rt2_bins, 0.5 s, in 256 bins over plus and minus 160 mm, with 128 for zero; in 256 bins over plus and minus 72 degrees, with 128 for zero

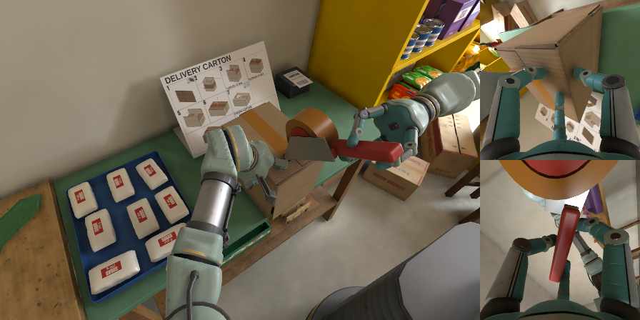R 412 116 383, -2 100 -9, -84 -6 -54, 55, tips 0 -11 144, 41 8 145, -39 37 146. L 566 200 209, 23 -54 -81, -31 75 -59, 49, tips 0 33 147, 28 -16 147, -27 -17 147. Base. Camera 245 446 733, 55 -30 -78, -49 -87 -2

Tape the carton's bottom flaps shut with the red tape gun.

0 128 128 128 128 128 128 184 128 128 128 128 128 128 128 128 128 145 129 128 128 128 128 171 128 128 128 129 128 128 127 128 128 111 126 128
